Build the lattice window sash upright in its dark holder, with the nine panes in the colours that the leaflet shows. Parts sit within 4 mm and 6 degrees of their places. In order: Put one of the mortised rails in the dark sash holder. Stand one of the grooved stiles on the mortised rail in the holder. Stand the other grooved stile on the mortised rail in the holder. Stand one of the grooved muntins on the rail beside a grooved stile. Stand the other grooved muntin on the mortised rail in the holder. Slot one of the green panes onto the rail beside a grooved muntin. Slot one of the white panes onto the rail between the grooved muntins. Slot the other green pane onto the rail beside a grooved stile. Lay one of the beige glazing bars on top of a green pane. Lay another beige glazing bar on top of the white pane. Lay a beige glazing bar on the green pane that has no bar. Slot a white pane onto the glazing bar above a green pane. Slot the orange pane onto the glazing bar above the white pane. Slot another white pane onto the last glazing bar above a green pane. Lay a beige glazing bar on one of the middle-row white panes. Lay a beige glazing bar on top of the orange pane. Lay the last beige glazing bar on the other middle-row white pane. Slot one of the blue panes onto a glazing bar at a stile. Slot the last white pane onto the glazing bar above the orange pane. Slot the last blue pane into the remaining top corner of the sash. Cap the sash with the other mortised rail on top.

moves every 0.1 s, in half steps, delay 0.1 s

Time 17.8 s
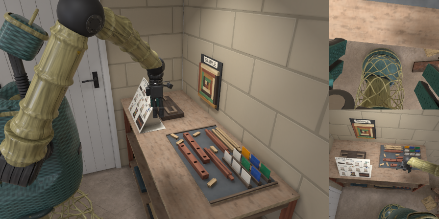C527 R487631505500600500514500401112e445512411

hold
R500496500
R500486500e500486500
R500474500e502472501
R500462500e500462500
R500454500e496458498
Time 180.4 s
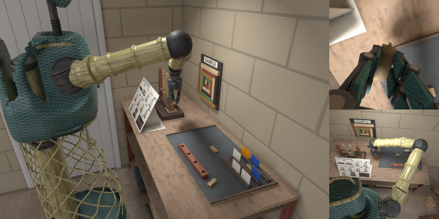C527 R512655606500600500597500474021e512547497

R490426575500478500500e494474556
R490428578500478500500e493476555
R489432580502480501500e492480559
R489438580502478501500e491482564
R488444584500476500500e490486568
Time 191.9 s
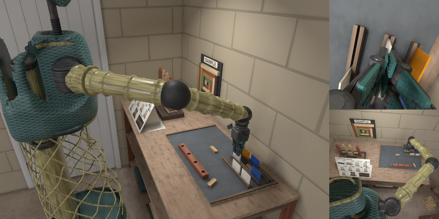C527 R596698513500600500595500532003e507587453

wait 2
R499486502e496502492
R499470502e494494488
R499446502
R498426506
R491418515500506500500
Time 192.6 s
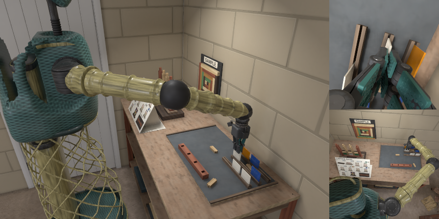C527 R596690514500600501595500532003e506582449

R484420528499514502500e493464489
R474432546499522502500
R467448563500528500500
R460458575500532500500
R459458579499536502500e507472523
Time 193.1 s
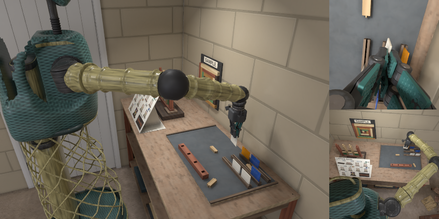C527 R590672525501600500599499514003e505571450

R457458581500538503500e509476527
R456462580502536501500e509476527
R456460580500536500500e510474530
R456462580500536500500e510474533
R456462582502538501500e509472535
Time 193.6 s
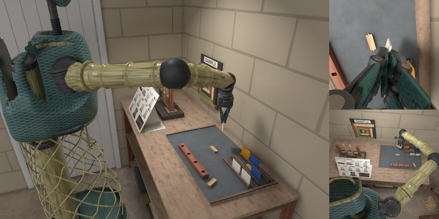C527 R578661547501600500598499478003e508564458

R457462581502538501500e511472541
R457460581500536500500e510472543
R456460580502536501500e510472546
R456462580500536503500e509472547
R456460580500536500500e508470552
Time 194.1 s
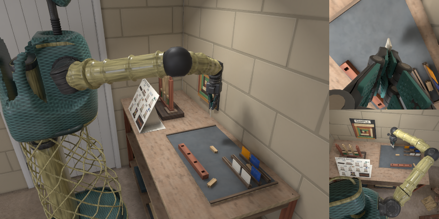C527 R566650569500600500584500445003e510556470

R456462580500536500500e507470553
R457460581502538501500e505470555
R457458581502538501500e503468555
R456462580500536500500e501470557
R456460580500536500500e501468561
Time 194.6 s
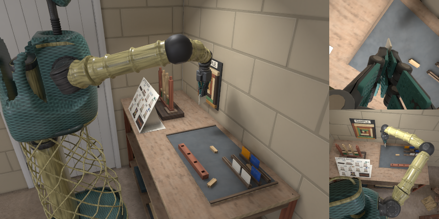C527 R554639591500600500559500419003e511547485

R456458580500536500500e498466562
R456460580500536500500e497470563
R457462578502538501500e494470564
R459460579502538501500e491468567
R459460579500536500500e488468567
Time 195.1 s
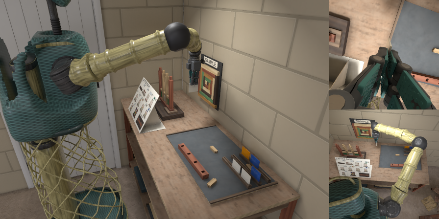C527 R542629613500600500526500404003e510538503

R456460580500536500500e486468570
R456460580500536500500e483470568
R456462580501536498500e482472569
R457466578501536498500e480474571
R459468579502536501500e478476571
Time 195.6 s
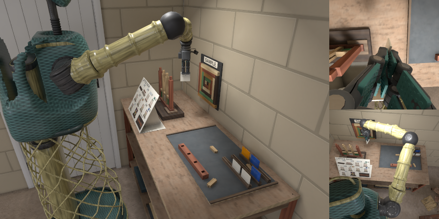C527 R529618635501600500491500400003e505530523

R456474580502536501500e476480573
R456480580500538500500e474482573
R457482578500538500500e472484575
R457488578501536498500e470488575
R456492580501536498500e470494575
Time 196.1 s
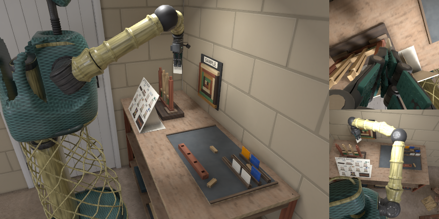C527 R517611657500600499456499410003e497525545

R457496578500536500500e468498577
R459498579500536500500e466500577
R459500579501536498500e462504575
R456500580501538498500e460506575
R454500578502538501500
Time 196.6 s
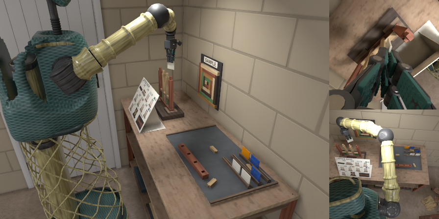C527 R506611680501600499428500431003e487526566

R457500578502536501500
R457500578501536498500e455514574
R460502575501534498500e456520570
R467512563501528498500e462522559
R474520546500522500500
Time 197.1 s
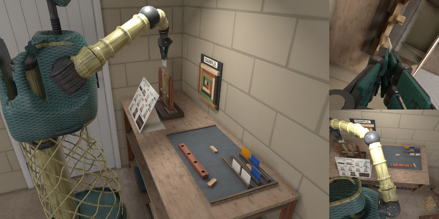C527 R494612701500600499409499459003e474531586

R485522526500514500500
R493520512
R498512503503502500500
hold
hold
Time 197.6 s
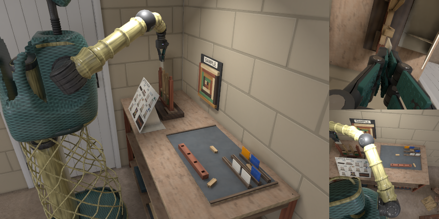C527 R491616706500600499405500468003e472533590

hold
hold
hold
R500500497
hold
hold
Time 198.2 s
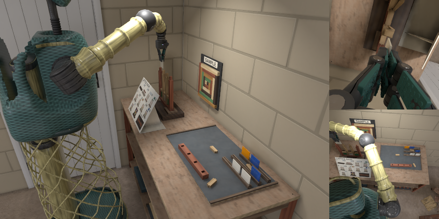C527 R491616706500600499405500468003e472533590

hold
R502506501
R500512503
R500520503
R500526503
R500530500e506516505
